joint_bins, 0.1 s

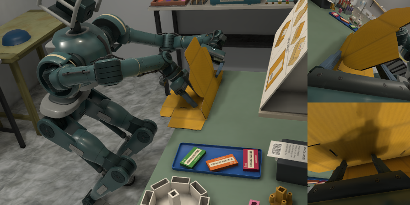R joints 108 18 -113 102 -114 67 -89, 537 -31 755, 59 2 -81, -2 100 0, 74. L joints 57 34 -41 72 -55 79 -47, 542 103 818, -8 -96 -26, -93 -3 38, 100. Torso joints 156. Base. Camera 907 -1183 1529, -37 76 -53, 92 36 -14

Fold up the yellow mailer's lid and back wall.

128 128 128 128 128 128 128 172 126 130 128 133 124 128 118 232 128 128 128 128
